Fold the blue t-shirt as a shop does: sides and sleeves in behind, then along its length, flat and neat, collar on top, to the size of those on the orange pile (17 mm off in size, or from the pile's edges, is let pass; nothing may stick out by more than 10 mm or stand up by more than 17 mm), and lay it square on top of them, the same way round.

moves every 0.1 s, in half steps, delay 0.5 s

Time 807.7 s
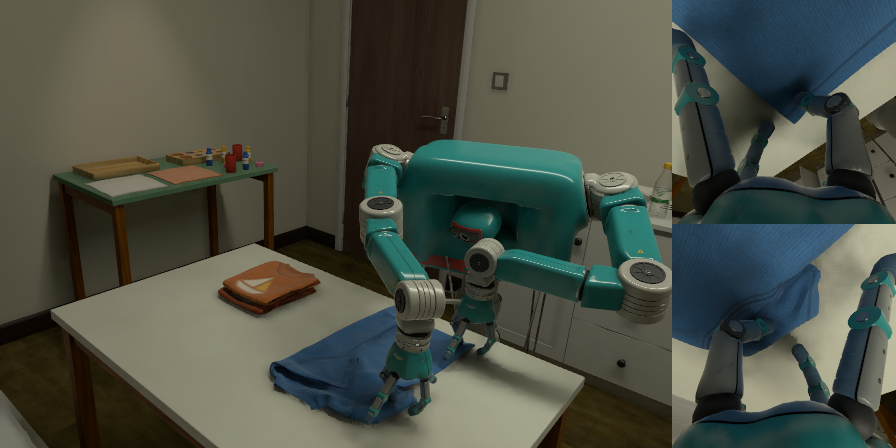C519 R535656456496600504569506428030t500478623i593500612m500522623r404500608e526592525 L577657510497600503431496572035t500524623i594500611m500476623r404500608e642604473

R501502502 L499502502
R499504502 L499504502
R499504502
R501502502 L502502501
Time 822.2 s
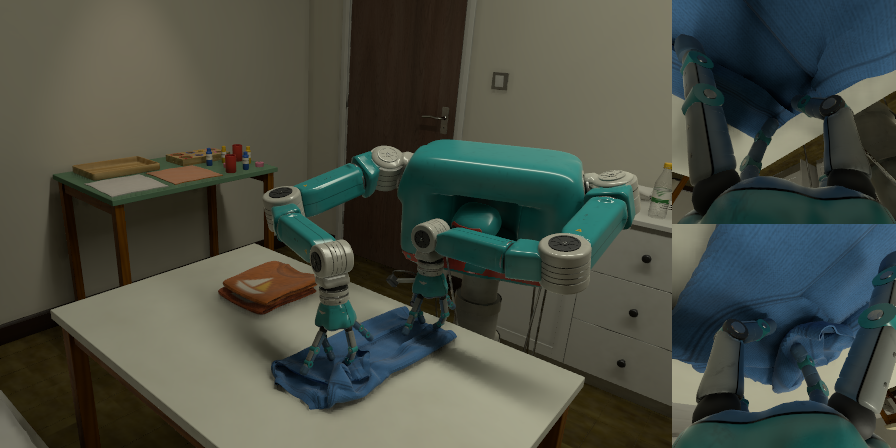C519 R505654488510599490567486427026t500480624i596500609m500520623r408500612e469598561 L557655531505600495432507573024t500519623i589500615m500482623r407500611e610597488

R494496507r498500498 L493498509i506500495r498500498
R496498505 L493498509r498500498
R496498505 L493498510
R496498507r496500497 L493498510i502500498r496500497
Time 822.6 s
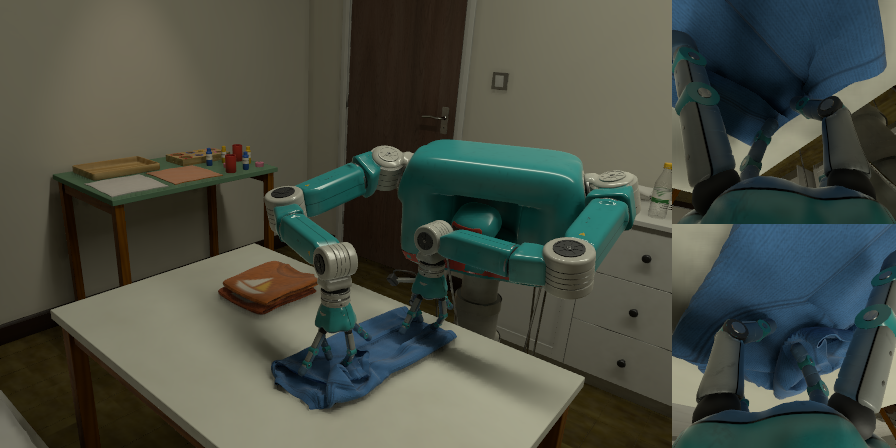C519 R504654489505600494568492427026t500480624i596500608m500520623r408500613e471597558 L556656533501600500432501573023t500518623i592500612m500482623r408500612e612599487

R496496507 L493496509
R496496505 L493496509r496500497
R496496505r497500497 L493496509r497500497
R495492505r497500497 L494494507r497500497
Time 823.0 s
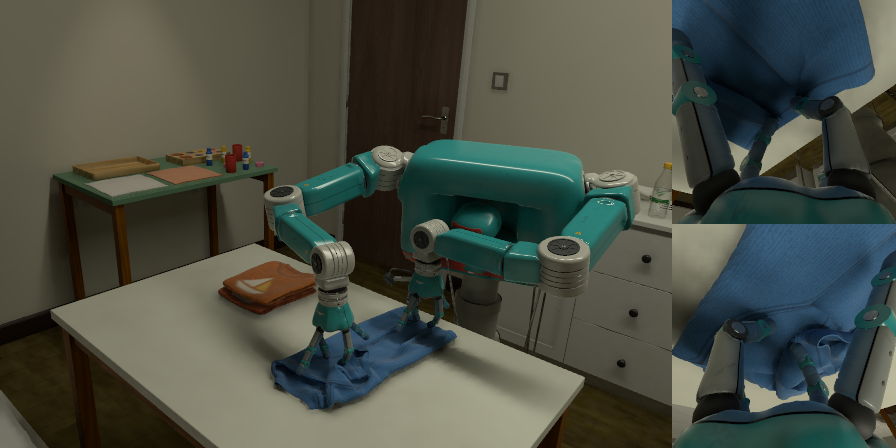C519 R502654490505600495568493427026t500480624i596500608m500520623r410500614e470597559 L555656534501600500432501573023t500518623i595500609m500482623r410500614e610599488

R493486504501500502500r497500497 L496488505r497500497
R492476500r498500498 L498480506r498500498
R492468498501500502500 L498474506
R490462497503500503500 L496468505
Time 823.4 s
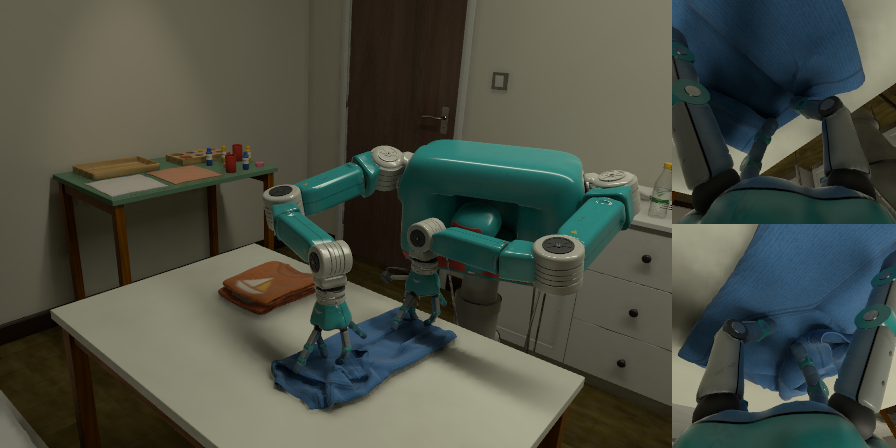C519 R501654491505600495568492427026t500480624i596500608m500520623r407500611e469597561 L553656536501600500432501573023t500518623i596500609m500482623r407500611e609599490

R488456497503500503500r498500498 L496464505r498500498
R489454495503500503500r496500496 L499464504r498500498
R489454495503500503500 L499464504r498500498
R491462493503502503500e503472490 L497468503
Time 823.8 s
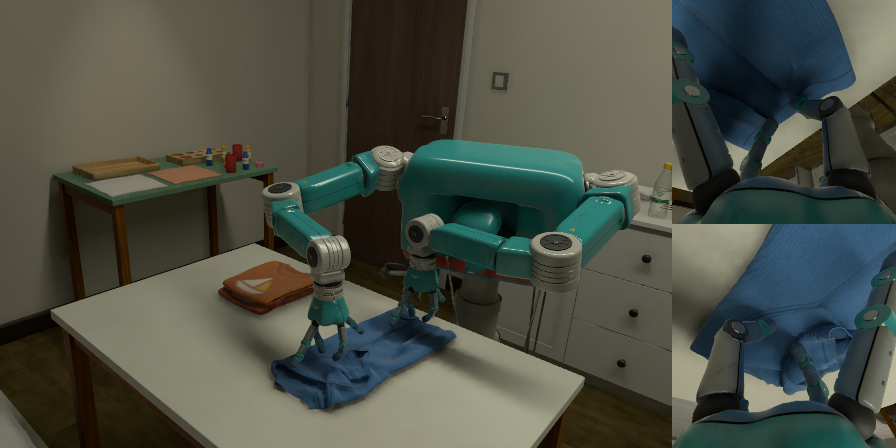C519 R500652491504600496568494427026t500480624i596500608m500520623r407500612e469595561 L552654537501600500432501573023t500518623i596500608m500482623r407500611e607598491

R493470496503502503500e502474492 L499474502
R496480499501500502500e501488496 L501484502
Re500498500
hold
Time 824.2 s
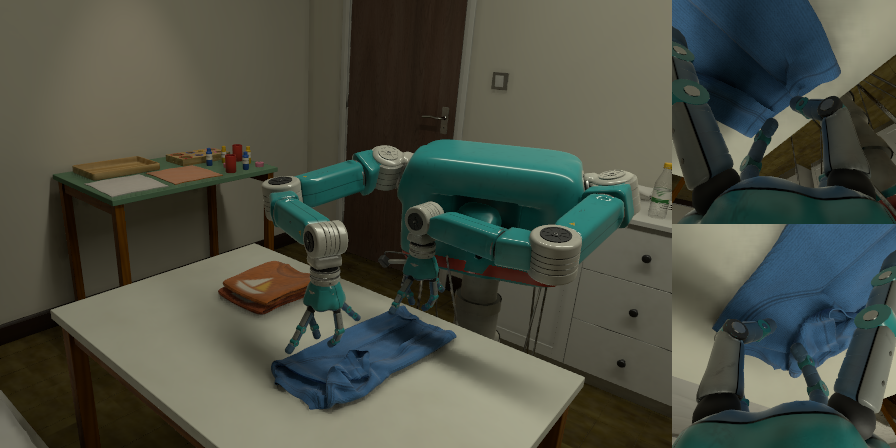C519 R497642490502600498568497427026t500480624i596500608m500520623r408500613e469591559 L551646538501600500432501573023t500518623i596500608m500482623r409500613e606594491

hold
hold
hold
L500498500
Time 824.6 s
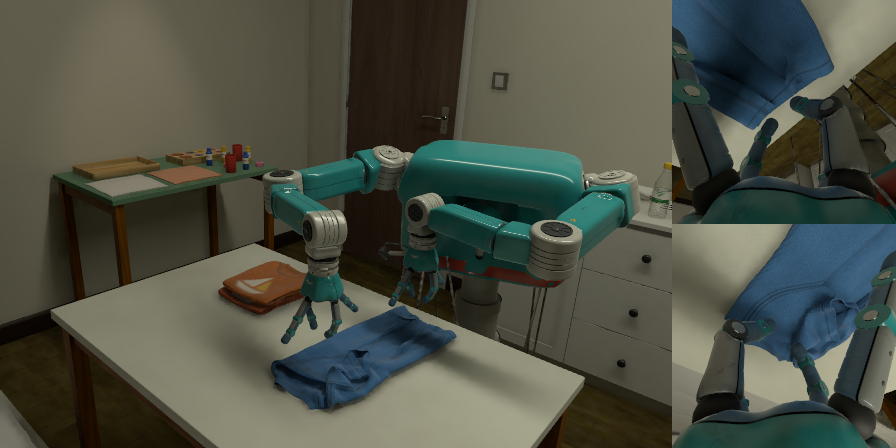C519 R496637489500600500568500427026t500480624i596500608m500520623r408500612e469586558 L551642538501600500432501573023t500518623i596500608m500482623r410500614e605592491

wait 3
R506496500
R512498495502498501500
R515498492501496502500
R520498489501496502500
R524498488501494502500
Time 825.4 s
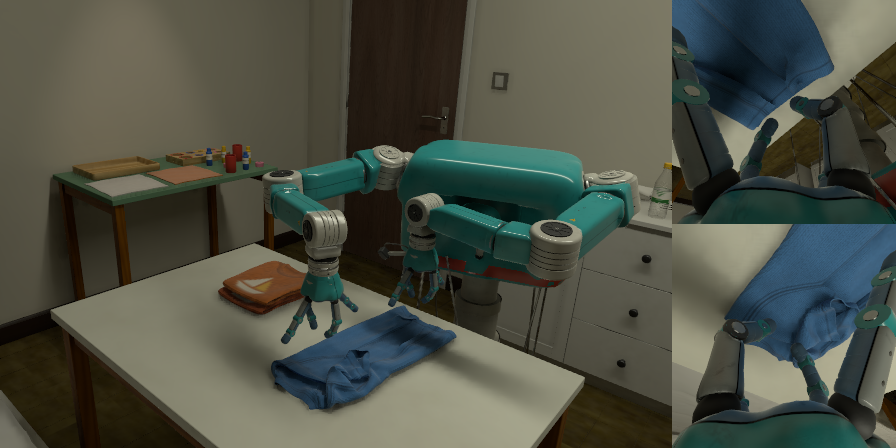C519 R496637489500600500568500427026t500480624i596500608m500520623r408500612e469586558 L551642538501600500432501573023t500518623i596500608m500482623r410500614e605592491

R527500487503494503500
R527502485503494505500
R530502483503492505500
R531504484503492503500
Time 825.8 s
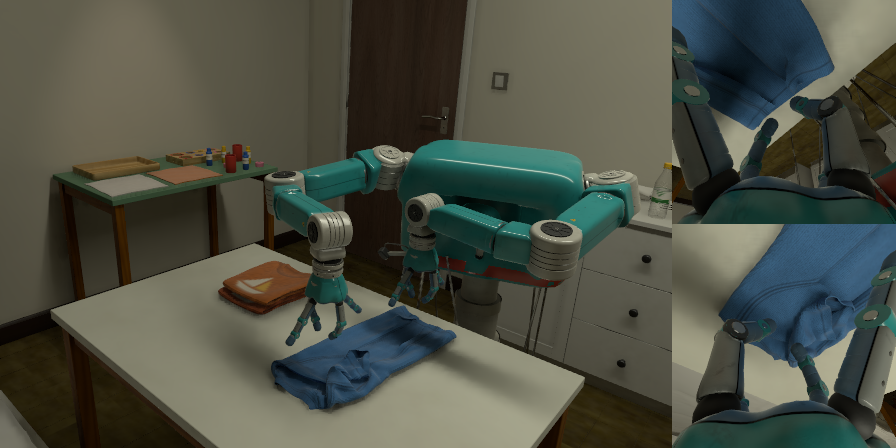C519 R498637488499600501569501428026t500480624i596500608m500520623r408500612e471586556 L551642538501600500432501573023t500518623i596500608m500482623r410500614e605592491

R530504483503492503500
R529504485501492504500
R527506485503492505500
R527508485505492505500
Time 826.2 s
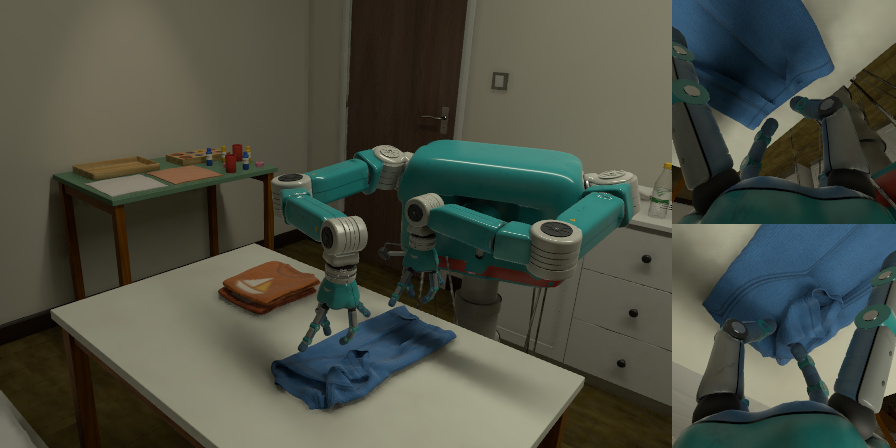C519 R504638484497600503573504431026t500480624i596500608m500520623r408500612e475586550 L551642538501600500432501573023t500518623i596500608m500482623r410500614e605592491

R530508483504492507500
R530510483504494507500
R527514485504494507500
R522516487504492507500
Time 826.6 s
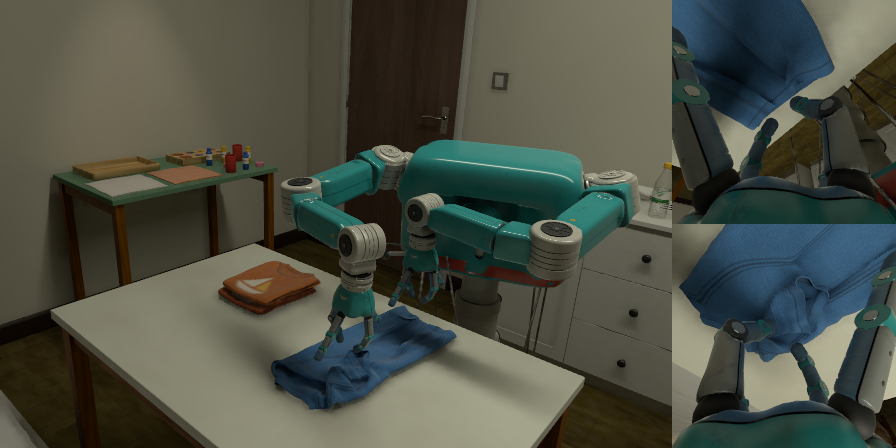C519 R510640480494600505577508436026t500480624i596500608m500520623r408500612e481587544 L551642538501600500432501573023t500518623i596500608m500482623r410500614e605592491

R517516492505492505500
R509516496
R502516501499498502500
R499518502
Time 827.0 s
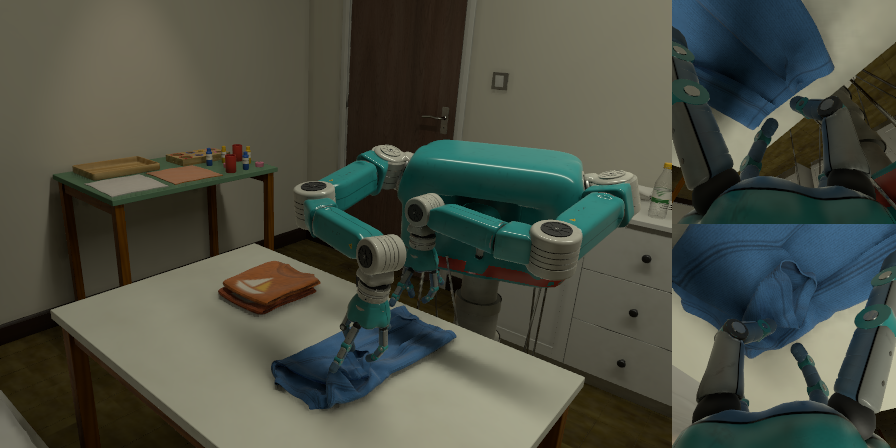C519 R516643477489599509579514441026t500480624i596500608m500520623r408500612e489588538 L551642538501600500432501573023t500518623i596500608m500482623r410500614e605592491

R501516502
R499514504
R499512504
R497508503
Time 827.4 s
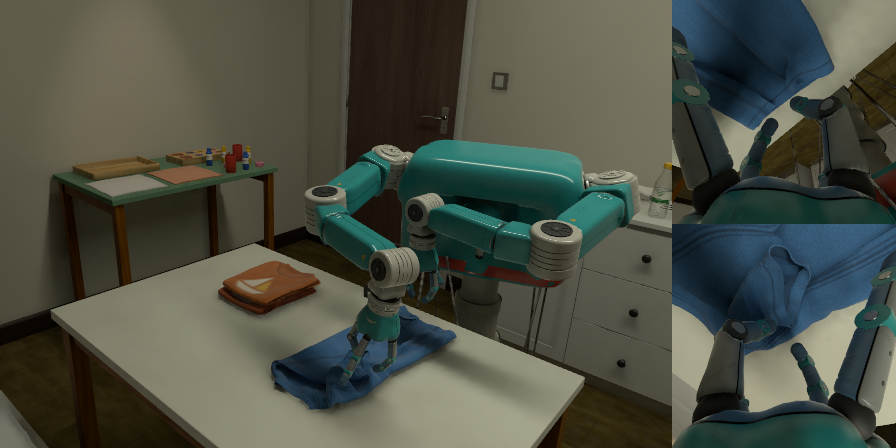C519 R519646475485598511581518445026t500480624i596500608m500520623r408500612e495589535 L551642538501600500432501573023t500518623i596500608m500482623r410500614e605592491

R499506502
R499502502
hold
hold
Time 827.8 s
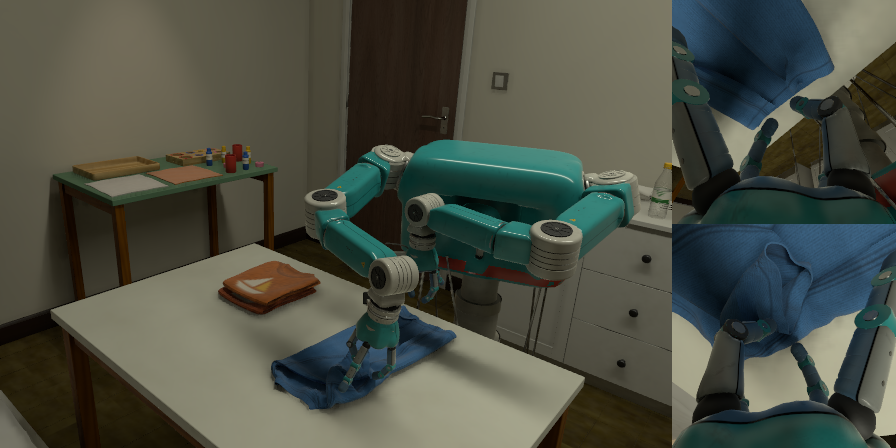C519 R519651475484598510582519445026t500480624i596500608m500520623r408500612e495591535 L551642538501600500432501573023t500518623i596500608m500482623r410500614e605592491

R499500502
R499502502499502502500
R502502501
R502500501
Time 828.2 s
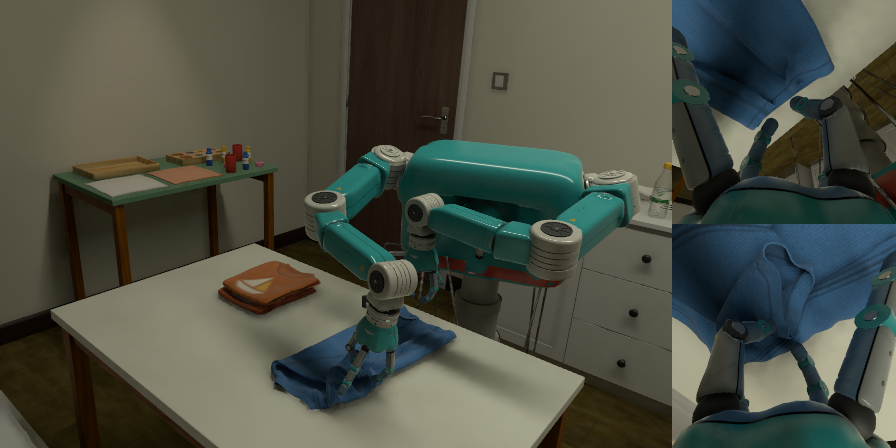C519 R519653475484598510582519445026t500480624i596500608m500520623r408500612e495593535 L551642538501600500432501573023t500518623i596500608m500482623r410500614e605592491

hold
R499498502
hold
hold
hold
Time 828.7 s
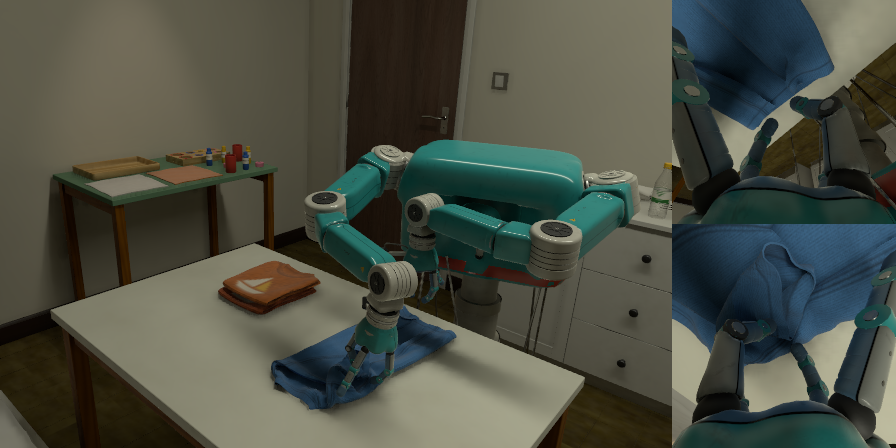C519 R519653475484598510581519444026t500480624i596500608m500520623r408500612e495593535 L551642538501600500432501573023t500518623i596500608m500482623r410500614e605592491

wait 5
R501498502501498498500t500503500m500498500
Rt500506500m500495500
R499498504
R497498503t500506500m500495500
R497498503t500506500m500495500
R499498504t500506500m500495500
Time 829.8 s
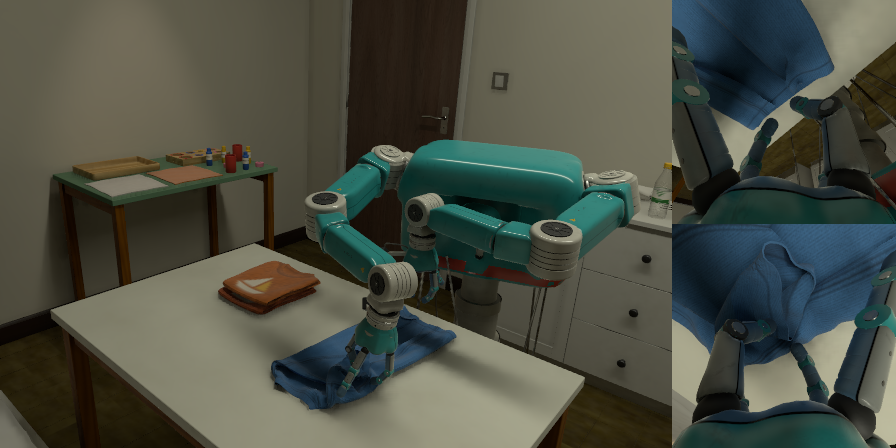C519 R519654475484598510581519444026t500480624i596500608m500520623r408500612e495593535 L551642538501600500432501573023t500518623i596500608m500482623r410500614e605592491

R499500504t500506500m500494500
R497500503t500506500m500494500
R497498503t500506499m500494499
R499496504t500506499m500494499
